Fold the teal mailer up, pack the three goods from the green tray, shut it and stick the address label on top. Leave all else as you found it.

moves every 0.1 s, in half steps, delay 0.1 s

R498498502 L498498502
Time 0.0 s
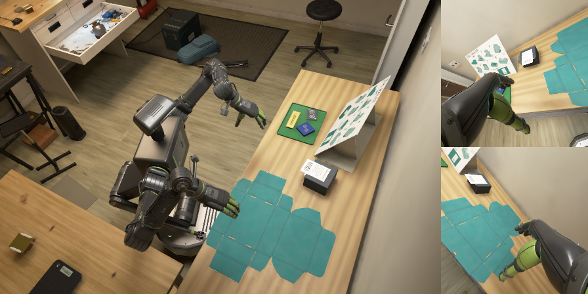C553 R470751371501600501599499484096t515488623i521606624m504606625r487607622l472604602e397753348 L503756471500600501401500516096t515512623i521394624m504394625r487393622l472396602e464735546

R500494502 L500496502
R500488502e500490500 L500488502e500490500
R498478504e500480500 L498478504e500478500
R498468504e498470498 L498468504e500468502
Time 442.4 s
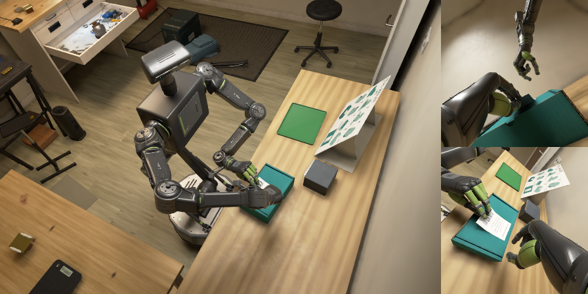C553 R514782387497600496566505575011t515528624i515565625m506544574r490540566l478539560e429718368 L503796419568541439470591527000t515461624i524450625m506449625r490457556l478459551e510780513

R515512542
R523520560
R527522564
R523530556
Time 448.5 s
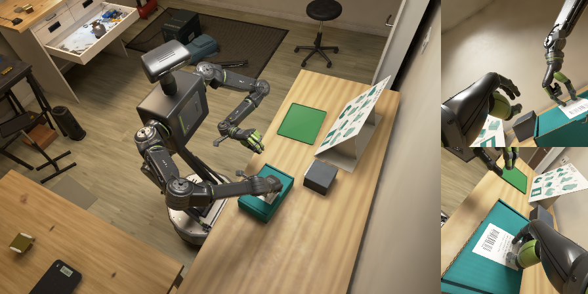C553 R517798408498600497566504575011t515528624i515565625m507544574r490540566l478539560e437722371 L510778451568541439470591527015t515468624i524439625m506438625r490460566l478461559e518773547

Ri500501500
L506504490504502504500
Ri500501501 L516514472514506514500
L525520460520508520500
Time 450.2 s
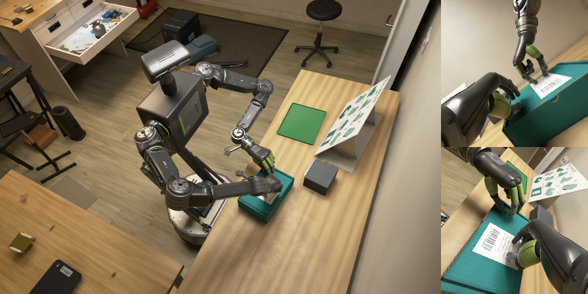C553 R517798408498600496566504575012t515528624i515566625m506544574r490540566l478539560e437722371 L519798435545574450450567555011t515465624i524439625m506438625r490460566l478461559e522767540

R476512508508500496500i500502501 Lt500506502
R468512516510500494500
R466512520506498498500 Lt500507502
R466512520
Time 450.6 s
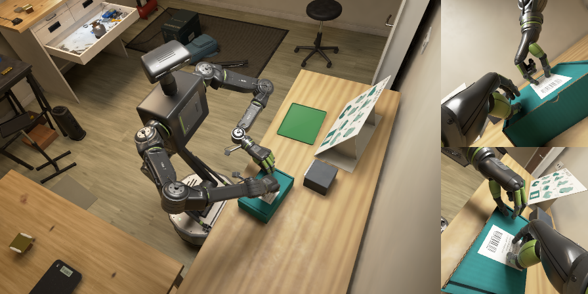C553 R513798410503600502566497575011t513529624i515567626m507544574r490540566l478539560e432724368 L519798435545574450450567555012t515465624i524439625m506438625r490460566l478461559e522767540

R468512522t502498501 Lt501508501
R468512522
R468512522t503497501i501499499
R466512522i500499499 Lt500509502
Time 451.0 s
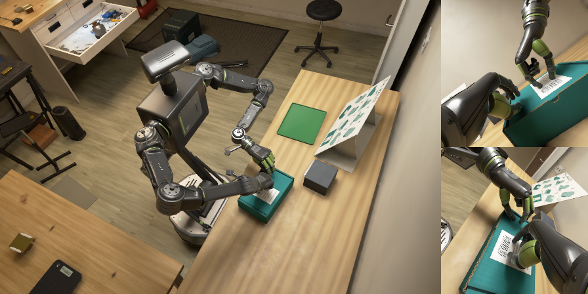C553 R509798414503600502566497575011t512530624i515567626m506544574r490540566l478539560e430722367 L520798435545574450450567555012t515466624i524439625m506438625r490460566l478461559e522767540

R466512520t505497501
R472512516t506496502 Lt500509502
Rt507495502
Lt500510502
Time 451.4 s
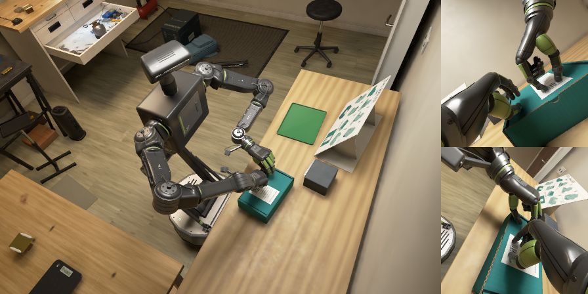C553 R504799418502600502566497575010t512530624i515566625m507544574r490540566l478539560e428719367 L520798435545574450450567555013t515466624i524439625m506438625r490460566l478461559e522767540

R492512504t508494502
hold
R490512506498500504500t508494502 Lt500510502
R486512508494500508500t508494501 Lt500511502
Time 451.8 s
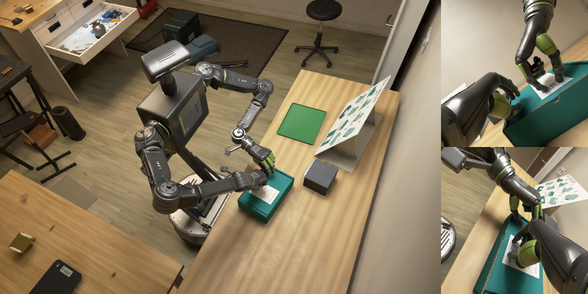C553 R503798418502600501566498575011t514529624i515566625m507544574r490540566l478539560e429718367 L520798435545574450450568555013t515467624i524439625m506438625r490460566l478461559e522767540

R492512504494500508500t508494501
R504512492i500499500
R514510482t501498500i500500501
R522510474t498500500 Lt499511502
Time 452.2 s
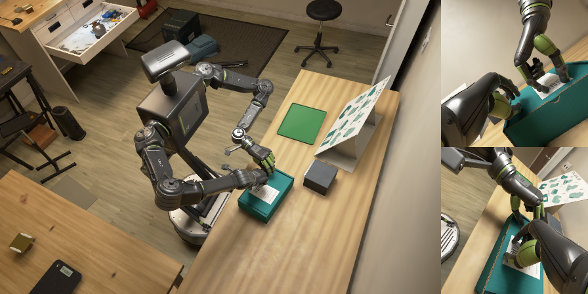C553 R504799417499600499566502575015t523524625i516564625m506544574r490540566l478539560e431718369 L520798435545574450450568554013t516467624i524439625m506438625r490460566l478461559e522767540

R526510474i499502501 Lt499512502
R526510476t495502500i499504501
R524510476t494502500
R524510476t493503499i498506501
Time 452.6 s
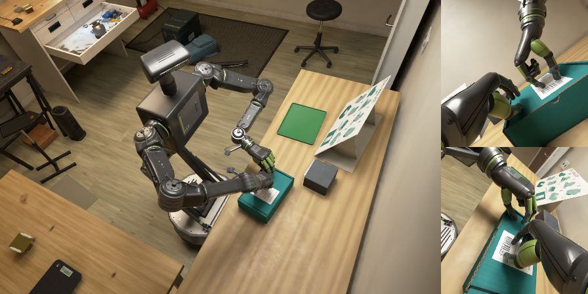C553 R509798414498600499566502575013t521525625i516562625m506544574r490540566l478539560e432720369 L520798435545574450450568554014t515467624i524439625m506438625r490460566l478461559e522767540

R524510478t494502499i498507501
R526510476500500498500t495502499 Lt500513502
R526510476i498508502
R524508476500500498500i498508502
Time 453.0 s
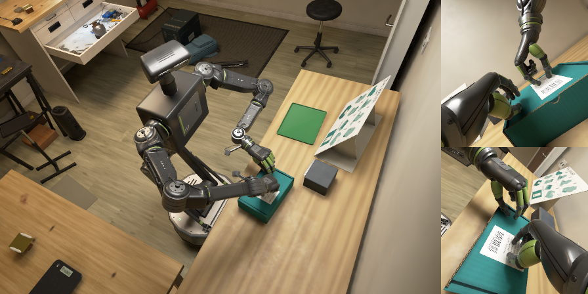C553 R516798409499600500566501575011t514528624i516564625m506544574r490540566l478539560e435724370 L520798435545574450450568554014t515467624i524439625m506438625r490460566l478461559e522767540

R524510476
R524510478t501500500i497507501
R520510482
Ri497507501 Lt499513503
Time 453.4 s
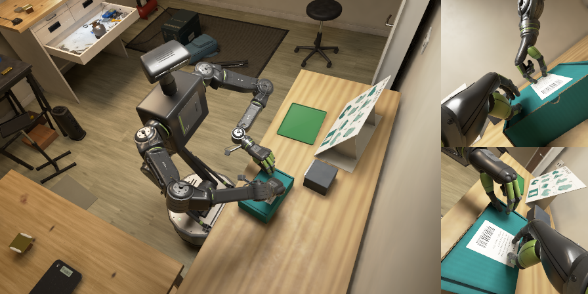C553 R521798405500600501565499576011t514528624i515565625m506544574r490540566l478539560e438726371 L520798435545574450450568554014t515468624i524439625m506438625r490460566l478461559e522767540

Rt501499501i498507501
hold
hold
R498492496t501486500i498519500 L498488502t500526500i500489500m500489500
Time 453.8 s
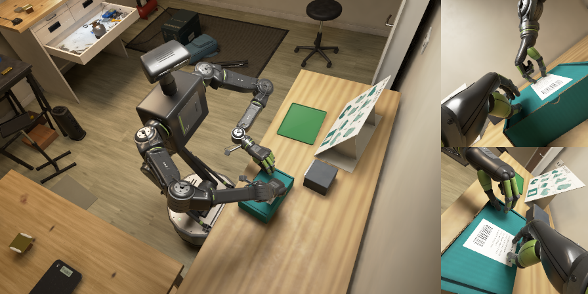C553 R521798404500600500566500576011t515529624i515566626m506544574r490540566l478539560e438726371 L520797435545574450451568554014t515467625i524439625m506438625r490460566l478461559e522767540

R496470494t501470499i498534498 L500468504t501541497i500477500m500478500
R486436484i500528497 L500446516t501547493i500473500m500473500
R468412470t500486499i502509499 L498432530t501537492e516458522
R451420453t499498500i502496501 L505428542t500508498
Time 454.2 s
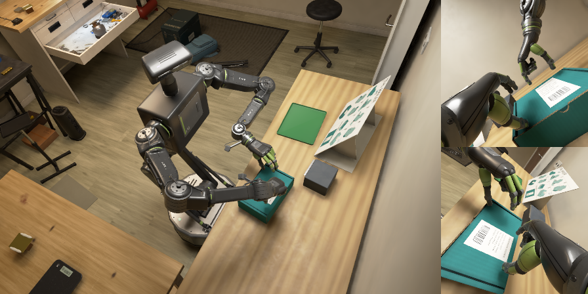C553 R519789401500600500566500575054t516502624i513598624m506544574r490540566l478539560e436723370 L520789437545574450450567555081t516510622i524414626m506414626r490460566l478461559e523764541

R439442437i501493501 L515438548t500486503
R433460429 L527452554t500481504
R431466427i500498500 L535460558t499486502
R431470427 L537466563e487452582
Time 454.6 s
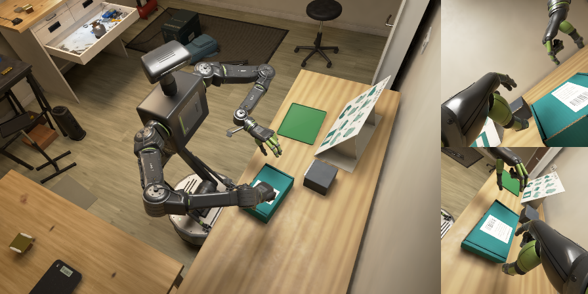C553 R504776385500600500566500575050t515503624i515591625m506544574r490540566l478539560e416718363 L526776449545574450450567555075t516500624i524410625m506409625r490460566l478461559e524753557

R429470429 L537466563
R429470429 L537466563
R435470433 L533468558
R459482459 L520480536
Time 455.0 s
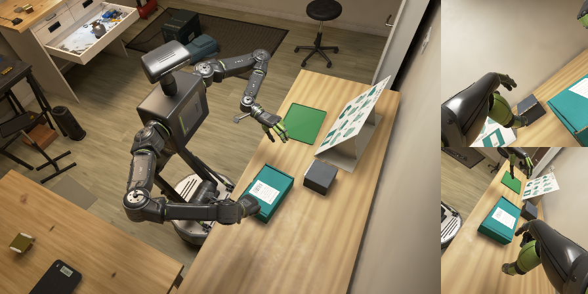C553 R488770369500600500566500575050t515503624i515591625m506544574r490540566l478539560e402719361 L534769462545574450450567555073t515497624i524409625m506409625r490460566l478461559e519744575

R486494486 L506492512
L502500502
hold
hold
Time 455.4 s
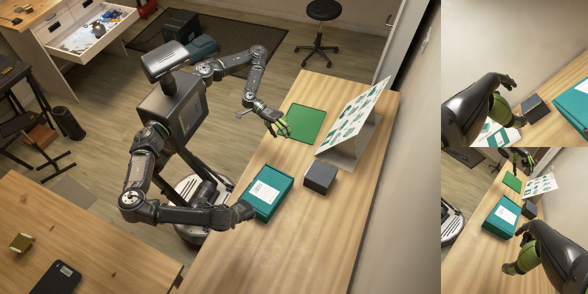C553 R487770367500600500566500575050t515503624i515591625m506544574r490540566l478539560e401719361 L536769464545574450450567555073t515497624i524409625m506409625r490460566l478461559e518743577

hold
hold
L496498504
L496498502
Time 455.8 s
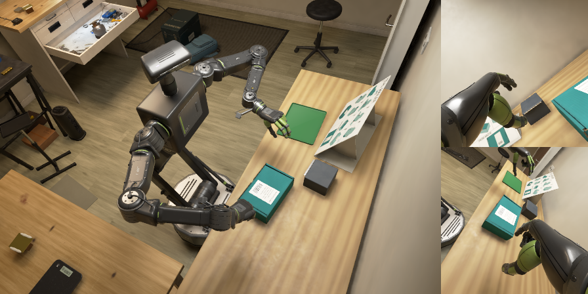C553 R486770367500600500566501575050t515503624i515591625m506544574r490540566l478539560e400719361 L535768464545574450450567555073t515497624i524409625m506409625r490460566l478461559e517743577

hold
hold
hold
hold
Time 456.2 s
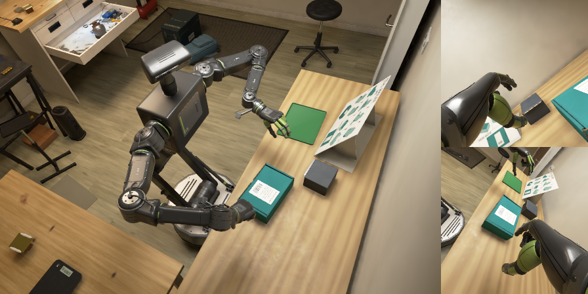C553 R486770367499600500566501575050t515503624i515591625m506544574r490540566l478539560e401719361 L535768464545574450450567555073t515497624i524409625m506409625r490460566l478461559e518743577

hold
hold
hold
hold
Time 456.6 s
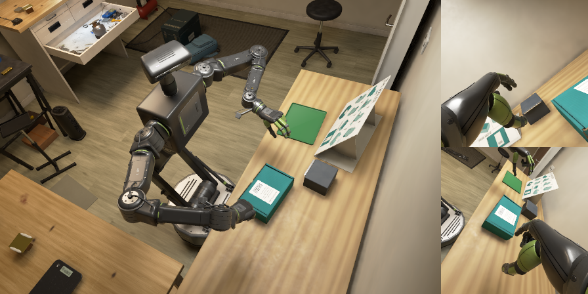C553 R486770367499600500566501575050t515503624i515591625m506544574r490540566l478539560e401719361 L535768464545574450450567555073t515497624i524409625m506409625r490460566l478461559e518743577

hold
hold
hold
hold
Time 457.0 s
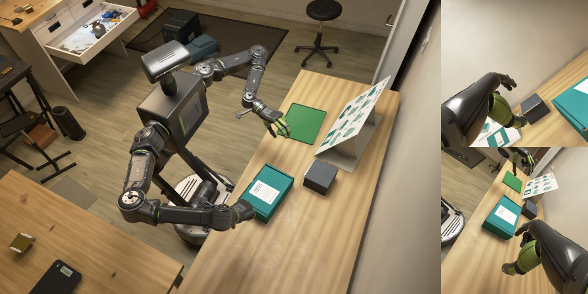C553 R486770367499600500566501575050t515503624i515591625m506544574r490540566l478539560e401719361 L535768464545574450450567555073t515497624i524409625m506409625r490460566l478461559e518743577

done
